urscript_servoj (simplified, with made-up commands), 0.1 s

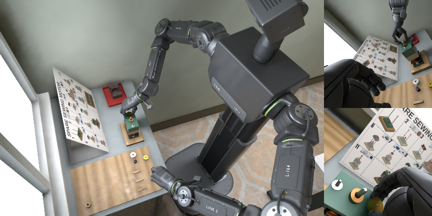R joints -2 63 -41 118 4 -60 81, 384 -309 151, 0 0 -100, 95 -31 0, 15, tips 10 27 103, 20 52 104, 6 56 105, -8 35 48, -18 34 44. L joints 93 42 -134 107 28 6 46, 443 65 256, 7 -28 -96, -24 92 -29, 19, tips 13 -23 105, 20 -55 106, 6 -55 105, -8 -34 55, -18 -33 50. Torso joints 940. Base. Camera 661 302 1220, -34 -44 -83, -85 52 8
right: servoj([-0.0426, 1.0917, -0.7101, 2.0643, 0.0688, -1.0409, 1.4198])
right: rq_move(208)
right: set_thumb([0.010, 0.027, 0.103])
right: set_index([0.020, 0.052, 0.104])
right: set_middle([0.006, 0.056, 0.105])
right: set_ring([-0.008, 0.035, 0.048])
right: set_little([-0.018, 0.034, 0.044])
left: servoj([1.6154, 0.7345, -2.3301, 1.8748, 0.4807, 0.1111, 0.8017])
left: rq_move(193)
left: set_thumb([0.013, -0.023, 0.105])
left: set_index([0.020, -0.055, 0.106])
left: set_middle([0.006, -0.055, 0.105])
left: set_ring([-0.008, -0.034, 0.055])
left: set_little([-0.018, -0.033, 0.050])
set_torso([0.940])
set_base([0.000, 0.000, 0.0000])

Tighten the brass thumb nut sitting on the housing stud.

right: servoj([-0.0412, 0.9963, -0.6837, 2.0669, 0.0228, -1.2651, 1.5645])
right: rq_move(254)
right: set_thumb([0.017, 0.057, 0.088])
right: set_index([0.018, 0.040, 0.099])
right: set_middle([0.004, 0.037, 0.096])
right: set_ring([-0.008, 0.035, 0.047])
right: set_little([-0.018, 0.035, 0.043])
left: servoj([1.6091, 0.7349, -2.3249, 1.8762, 0.4795, 0.1058, 0.7986])
left: rq_move(192)
left: set_little([-0.018, -0.032, 0.050])
set_torso([0.941])
set_base([0.000, 0.000, -0.0002])
